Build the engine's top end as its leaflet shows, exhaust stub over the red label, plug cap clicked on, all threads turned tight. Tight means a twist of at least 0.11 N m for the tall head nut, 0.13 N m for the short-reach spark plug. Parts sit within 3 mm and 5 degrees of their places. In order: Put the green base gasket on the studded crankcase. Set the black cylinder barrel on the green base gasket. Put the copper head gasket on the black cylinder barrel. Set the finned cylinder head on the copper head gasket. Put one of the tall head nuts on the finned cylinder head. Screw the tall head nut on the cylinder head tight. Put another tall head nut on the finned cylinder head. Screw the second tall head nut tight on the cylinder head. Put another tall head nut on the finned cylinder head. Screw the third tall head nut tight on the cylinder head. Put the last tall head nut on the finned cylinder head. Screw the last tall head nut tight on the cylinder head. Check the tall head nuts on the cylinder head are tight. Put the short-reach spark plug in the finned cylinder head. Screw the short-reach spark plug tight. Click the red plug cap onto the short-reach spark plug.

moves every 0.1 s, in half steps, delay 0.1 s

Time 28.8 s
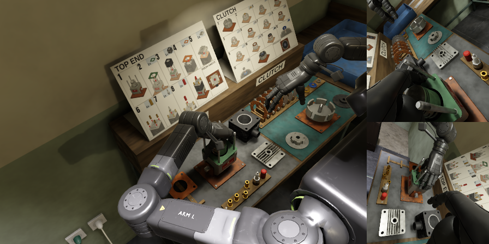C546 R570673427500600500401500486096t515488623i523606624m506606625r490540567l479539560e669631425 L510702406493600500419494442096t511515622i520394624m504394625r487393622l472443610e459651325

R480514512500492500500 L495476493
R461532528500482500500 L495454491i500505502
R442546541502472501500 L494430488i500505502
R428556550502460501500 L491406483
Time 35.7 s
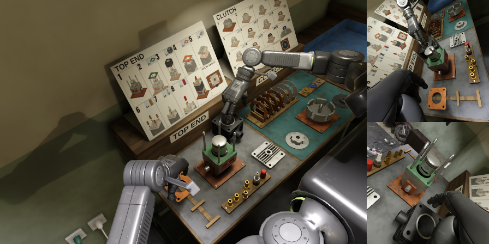C546 R529699449500600500428500430096t515488623i523606624m506606625r490540567l479539560e615648441 L477673355500600500463500407043t515492619i515412624m506456574r490460566l479461560e457630256

R480516500 L504500498t501488493i501511488
R499514502 Lt501490498i501510494
R504506501 Lt501495499i501509498
R503500500 Lt500499500i500505500
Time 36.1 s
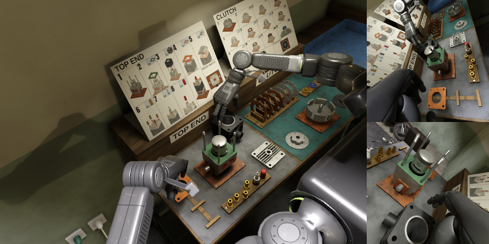C546 R522702450500600500428501430096t515488623i523606624m506606625r490540567l479539560e608649440 L477674354500600500463500407022t517478606i516426608m506456574r490460566l479461560e457630256

Li501503500
Li500501500
R503500500
R503508500 Lt500498499i500504499m500500499r500500499l500500499
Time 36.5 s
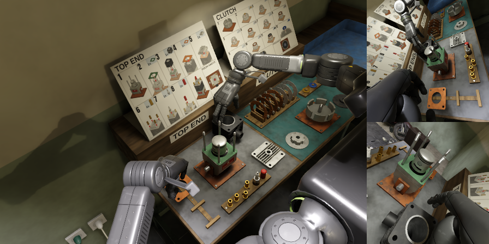C546 R522702450500600501428500430096t515488623i523606624m506606625r490540567l479539560e608649440 L477674355500600500463500407018t517477606i517431608m506456574r490460566l479461560e457630256

R503520500 Lt500498500i500501500m501500500r499500500l500501500
R501532498 Lt500497499i500503499m500500499r500500499l500500499
R501538498e495510496 Lt501499500i500498500m500500501r500500501l500500501
R503532500
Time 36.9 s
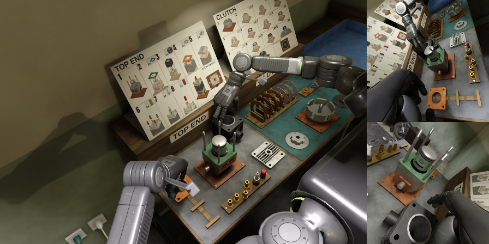C546 R522705450500600501428500430096t515488623i523606624m506606625r490540567l479539560e608651439 L477674354500600500463500407015t517475606i517433607m507456574r490460566l479461559e457630256

R503520500 Lt500501501
R503508500
Lr500500499
R503498500
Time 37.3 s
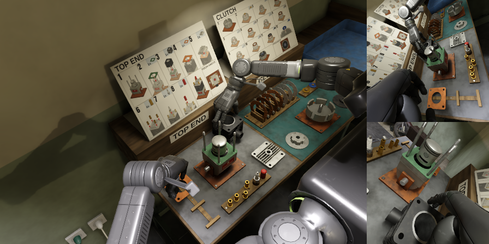C546 R522710450500600500428500430096t515488623i523606624m506606625r490540567l479539560e607652439 L477674355500600500463500407016t517475606i517431607m506457575r490460567l479461560e457630256

hold
Ri500498501
Rt500505501i500492501m500495500
hold
Rt500504501m500495500
Ri501501500m500495500
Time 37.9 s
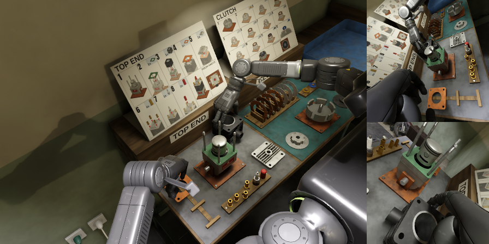C546 R522711450500600501428500430096t515491624i523600625m506602625r490540567l479539560e607652439 L477674354500600500463500407016t517475607i517431607m506457575r490460566l479461560e457630256

Rm500495500
Rt500503501i500500501m501500500
Rt500519503i499489502m500493501r500501498l500500499
Rt501534503i499481502m500485500r500500497l500500497
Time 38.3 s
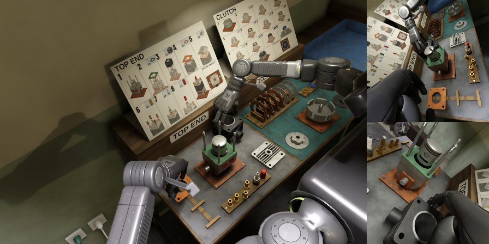C546 R522711450500600501428501430095t515491624i524601625m506600625r490540566l479539560e607652439 L477674354500600500463500407016t517475607i517431607m506457575r490460566l479461560e457630256

Rt501545500i499476501m499478499r500500497
Rr500500497l501500497
R503492500499500502500i499478502r500500497
R503480500r500500497l501501498
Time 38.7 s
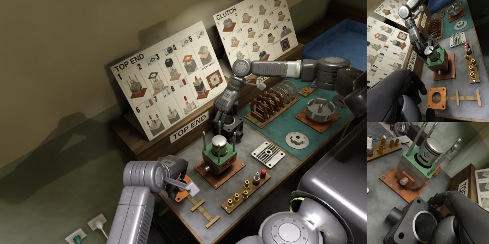C546 R523710450500600501428501430090t515493625i524599625m506599625r490540563l479539556e607652439 L477674354500600500463500407016t517475607i517431607m506457575r490460566l479461560e457630256

R501454498r500500497l500500498
R499422494499502502500
R496392489r500501497l500500498
R498370480
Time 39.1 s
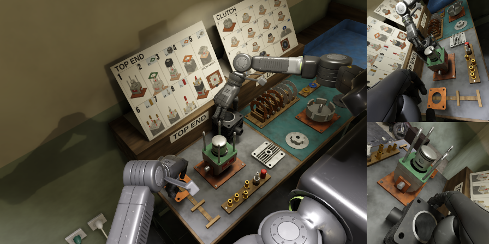C546 R522703449500600500428500431090t515494625i524599625m506599625r490540559l479540554e609650440 L477674355500600500463500407016t517475607i517431607m506457575r490460566l479461560e457630256

R494362475e503438512
R493360469r500501498l500501498e500438510
R493368464500502500500e494442508
R491370460e491442505
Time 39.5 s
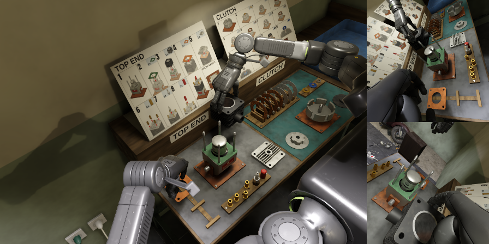C546 R521679445500600500428500431090t515494625i524599625m506599625r490541557l478540552e610640442 L477673355500600500463500407016t517475607i517431607m506457575r490460566l479461560e457630256

R489372459500502500500r499502499l500501499e486442502 Le500506500
R489372456500502500500e477442500
R489372453e477440497 Le499500502
R489374453500502500500e474438495 Le498500503
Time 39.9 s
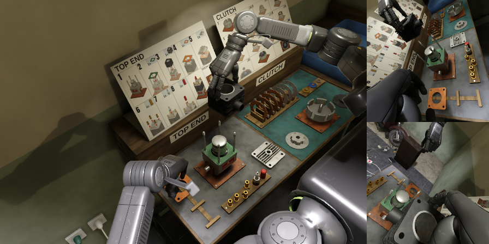C546 R519656437500600501427500432090t515494625i524599625m506599625r490543556l478542551e608629443 L477673355500600500463500407016t517475607i517431607m506457575r490460566l479461560e457631256

R490374454e472436491
R489372453500502500500e470436487
R490374454e468430483
R489374453500502500500e464428477
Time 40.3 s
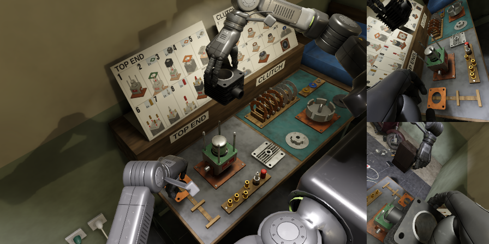C546 R516633428500600501426500433090t515494625i524599625m506599625r490543556l478542550e603618441 L477673355500600500463500407016t517475607i517431607m506457575r490460566l479461560e457630256

R490374454e465430473
R490372454499502502500e459426468
R491372453500502500500e460424461
R490372454500504500500e460424454
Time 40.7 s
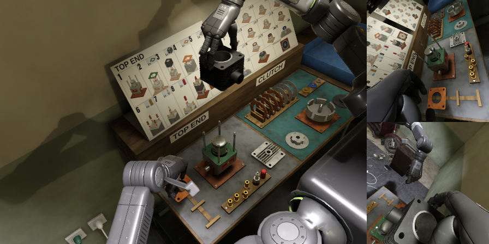C546 R513611420500600500425500434090t515494625i524599625m506599625r490543556l478542550e596604437 L477674355500600500463500407016t517475607i517431607m506457575r490460566l479461560e457630256

R491380450e458426450
R489392446e462432448
R490452451e479468471
R495532468500502500500e504520511
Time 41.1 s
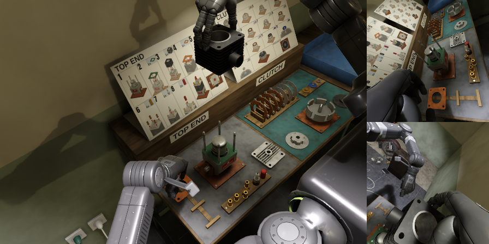C546 R511590410500600500424500435090t515494625i524599625m506599625r490543556l478542550e588590428 L477673354500600500463500407016t517475607i517431607m506457575r490460566l479461560e457630256

R500600487e526562541
R504624501e536576548
R505624504499502502500e534572542
R506622499e528572535
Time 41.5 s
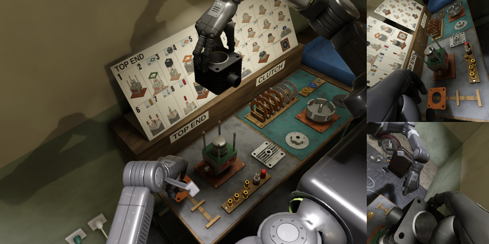C546 R510608408500600500423500436090t515494625i524599625m506599625r490543556l478542550e591598432 L477674355500600500463500407016t517475607i517431607m506457575r490460566l479461560e457631256

R504620495502502501500e526568528
R504618495t502542500i499477502e524570524
R504618498e521564519
R504618501e519562515
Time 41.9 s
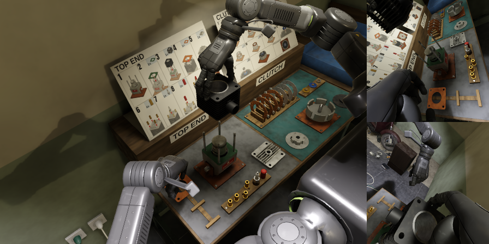C546 R510632407500600501423501437090t515494625i524599625m506599626r490543556l478542550e596611439 L477673354500600500463500407016t517475607i517431607m506457575r490460566l479461560e457630256

R504610501e521558512
R504592498500502500500e514552508
R504566498e509536505
R504540498e508524503
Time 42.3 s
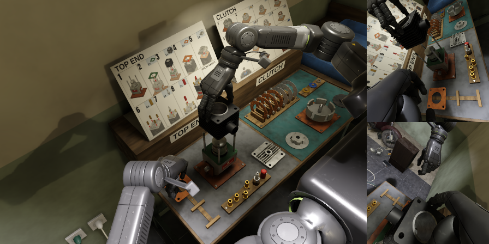C546 R510654407500600501422501437090t515494625i524599625m506599626r490543556l478542550e600623441 L477673355500600500463500407016t517475607i517431607m506457575r490460566l479461560e457631256

R504522498e504512501
Re502504501
hold
hold
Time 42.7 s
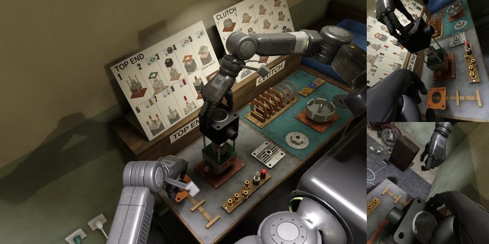C546 R510659407500600501422501437090t515494625i524599625m506599626r490543556l478542550e601626441 L477674354500600500463500407016t517475607i517431607m506457575r490460566l479461560e457630256

hold
hold
R503492500
R504496501
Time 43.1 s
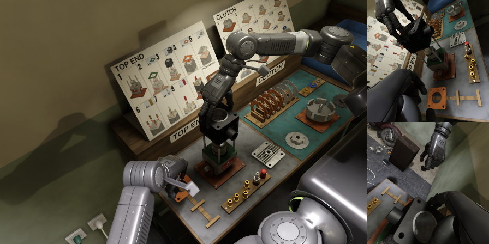C546 R510659407500600501422501437090t515494625i524599625m506599626r490543556l478542550e601626441 L477674355500600500463500407016t517475607i517431607m506457575r490460566l479461560e457630256

R504500501502500501500
R504502501
R504504501
R506506499
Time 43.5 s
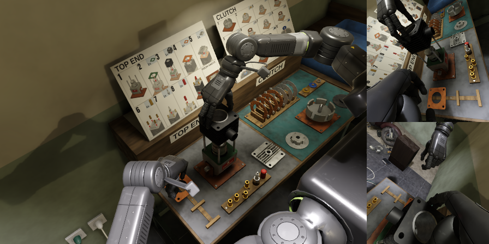C546 R510660408500600502422501437090t515494625i524599625m506599626r490543556l478542550e601627441 L477674355500600500463500407016t517475607i517431607m506457575r490460566l479461560e457630256

R504508498
R504506498t501541500
R503504500
R503500500
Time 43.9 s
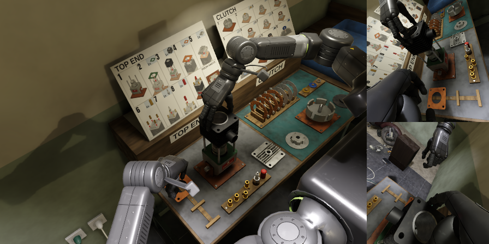C546 R510663408500600502422501437090t515494625i524599625m506599626r490543556l478542550e601629442 L477674355500600500463500407016t517475607i517431607m506457575r490460566l479461560e457630256

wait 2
R504492498
hold
R504496498
R504506501
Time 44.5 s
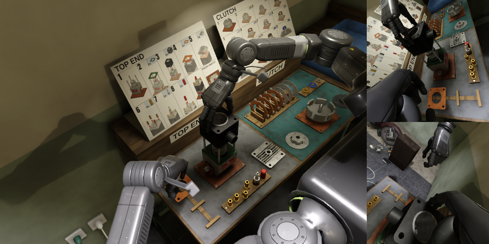C546 R510664408500600502422501437090t515494625i524599625m506599626r490543556l478542550e601629442 L477674355500600500463500407016t517475607i517431607m506457575r490460566l479461560e457630256

R506516499
R504522498e504506501
R504526498
R504532498
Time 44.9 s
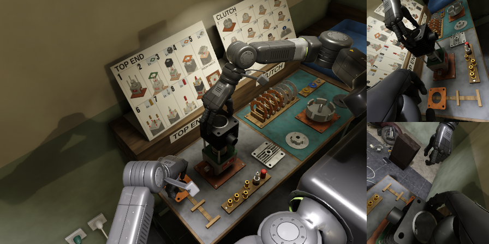C546 R510667408500600502422501437090t515494625i524599625m506599626r490543556l478542550e602631442 L477674355500600500463500407016t517475607i517431607m506457575r490460566l479461560e457630256

R504538498500498500500
R504544498
R504546498
R504546498
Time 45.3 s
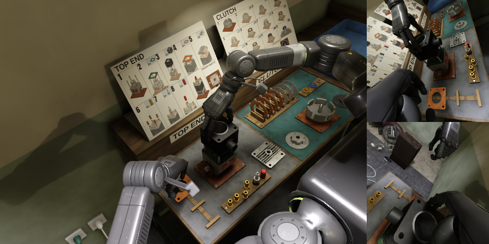C546 R510675408500600502423501437090t515494625i524599625m506599626r490543556l478542550e603635441 L477674354500600500463500407016t517475607i517431607m506457575r490460566l479461560e457631256

R504536498
R504526498
R504516498
R506514499
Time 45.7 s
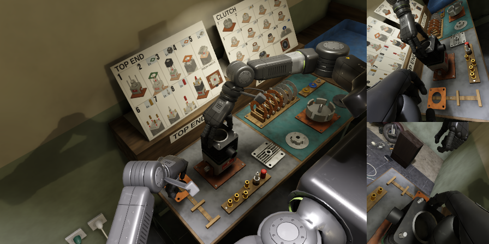C546 R510684407500600502423501437091t515493624i524599625m506599625r490543556l478542550e603639441 L477674355500600500463500407016t517475607i517431607m506457575r490460566l479461560e457631256

R504516498501500498500
hold
hold
hold
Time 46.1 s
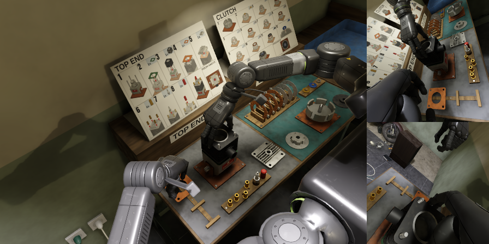C546 R510684407498600502422500437091t515493624i524598625m506598625r490543556l478542550e603640441 L477673354500600500463500407016t517475607i517431607m506457575r490460566l479461560e457631256

R503506500
R501498498t500542500
R498492499
R498486499500500497500e494486501
R500484500e494486501
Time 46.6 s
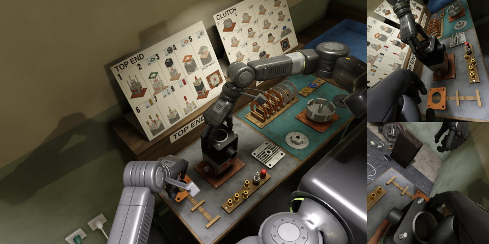C546 R510684407499600502422501437091t515493624i524598626m506598625r490543556l478542550e603640441 L477674354500600500463500407016t517475607i517431607m506457575r490460566l479461560e457631256

Re497490500
R501490498
R501496498
R501502498
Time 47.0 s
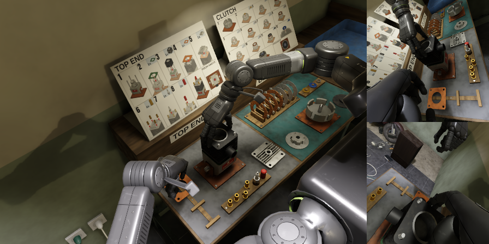C546 R510683407501600502422501437090t515493624i524598626m506598625r490543556l478542550e602638441 L477673355500600500463500407016t517475607i517431607m506457575r490460566l479461560e457630256

R503506500
R503508500
R503512500
R503516500
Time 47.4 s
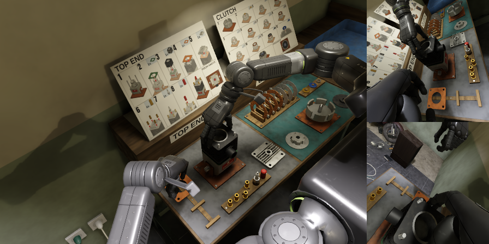C546 R510684407500600502422501437091t515492624i524598626m506598626r490543556l478542550e602639441 L477673354500600500463500407016t517475607i517431607m506457575r490460566l479461560e457630256

R503518500
hold
R500516500
hold
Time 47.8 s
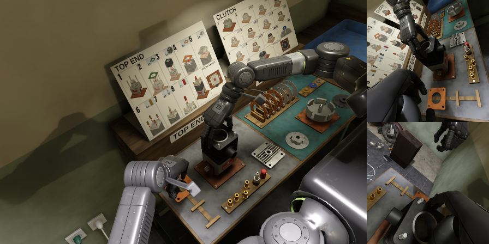C546 R510684407499600501422500437091t515491624i524597626m506597625r490543556l478542550e603640441 L478673354500600500463500407016t517475607i517431607m506457575r490460566l479461560e457630256

hold
R500512500t501543501i499480502m500482500
R500506500
R500500500
R501494498
R501490498501502498500
R501486498
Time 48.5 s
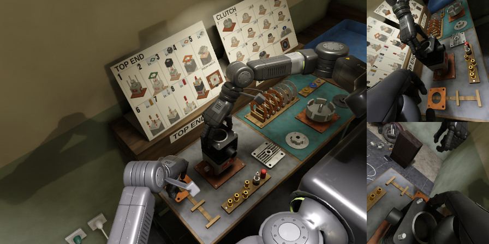C546 R510684407500600501422501437091t515492624i524597626m507597626r490543556l478542550e602639441 L477674354500600500463500407016t517475607i517431607m506457575r490460566l479461560e457630256

hold
hold
R502492497
R502496497t502543500i499479501
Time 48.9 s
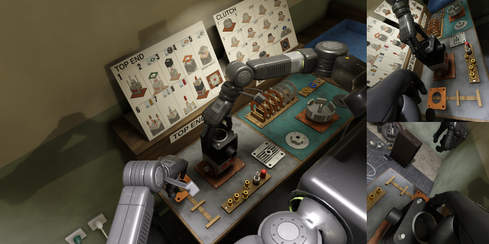C546 R510683407500600502422501438091t515492624i524598626m507598626r490543556l478542550e602639441 L477674355500600500463500407016t517475607i517431607m506457575r490460566l479461560e457630256

R502502497
R501506498
R501508498
R501508498
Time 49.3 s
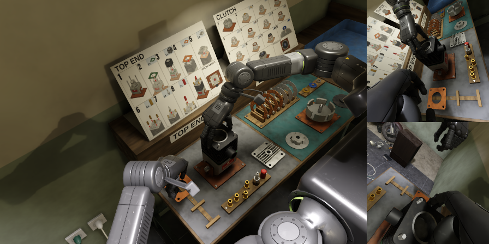C546 R510684407500600502422501438090t515492624i524597626m507598626r490543556l478542550e602639441 L477673355500600500463500407016t517475607i517431607m506457575r490460566l479461560e457630256

R502506497
R502504497e500500500
Re500500500
hold
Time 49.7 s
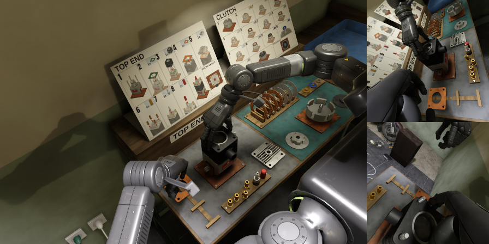C546 R510687407500600502422501438090t515492624i524597626m507597626r490543556l478542550e602640441 L477674355500600500463500407016t517475607i517431607m506457575r490460566l479461560e457630256

hold
R501502498t502532502i499485501m499486499 L499508504500502500500
Rt500511502i500495501m500495500 L495522513500506500500
Rt500499500i500501500m500501500 L488546529501512498500
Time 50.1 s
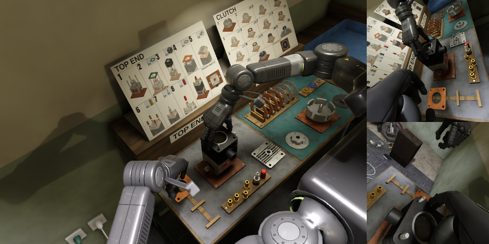C546 R510687407500600502422501438091t515492624i524597626m507597626r490543556l478542550e602640441 L477674355500600500463500407016t517475607i517431607m506457575r490460566l479461560e457631256

R503498500i500502500m500502500 L482566542501518498500
R503490500t499500500i500502500m500502500 L478582551501524498500
R503478500t499500500i500502500m500503500 L476590557503530500500
R504452498t500498499i500505499m500506500r500499501l500499501e499468504 L474594559503534500500
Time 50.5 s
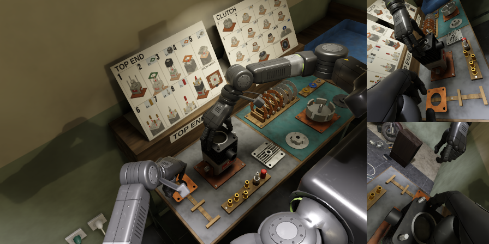C546 R509686407500600502422501438096t515488623i524599626m507599626r490543556l478542550e602640441 L474685362501600501453501412016t517475607i517431607m506457575r490460566l479461560e454635265

R510430500500502500500i500505499r500499502l501497503 L474594559503536500500e487546581
R533420506500512500500t500499500i499504499m500504500r500498506l500499504 L474592556503536500500
R564430512500526500500m500502499r500499504l501499503 L475590554503534500500
R595454518499540502500r501497504l501500505 L481590551503530500500
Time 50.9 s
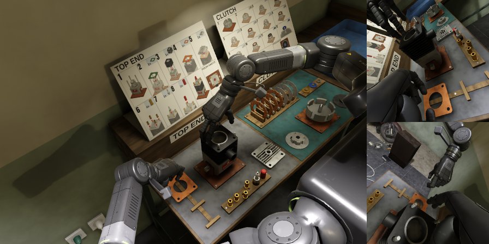C546 R511675407500600502420501440096t515487623i524605624m507605626r490541558l478540553e604634442 L468703373503600502434503425016t517475607i517431607m506457575r490460566l479461560e451644280

R614478523499550502500r500498503 L484582543503524500500
R621494524497558500500r500499503l500500504 L490564525503516500500
R621498524498562499500l500500502 L496542512502508501500
R618504524498566499500r500500502 L499520502
